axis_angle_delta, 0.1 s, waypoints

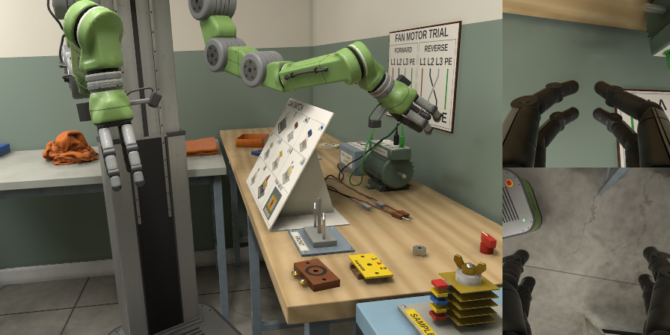R 556 -262 193, 8 6 -99, 98 -20 7, 126, tips 18 -74 147, 18 74 147, -18 74 147, -18 -74 147. L 669 447 219, 22 77 -59, -96 29 2, 17, tips 18 16 146, 18 -16 147, -18 -16 147, -18 16 147. Base. Camera 1307 -466 381, -82 52 -24, 54 84 -4

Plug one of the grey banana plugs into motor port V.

right position: -0.4 0.7 0.4; rotation: -0.89 -0.45 0.02 0.3; ring: 0.0 0.0 0.0
left position: -0.4 0.7 -0.1; rotation: -0.76 -0.64 0.12 0.9; gripper: 1.7; thumb: 0.0 0.0 0.0; index: 0.0 -0.1 0.0; middle: 0.0 0.0 0.0; ring: 0.0 0.0 0.0
base: -1.6 3.1 0.1
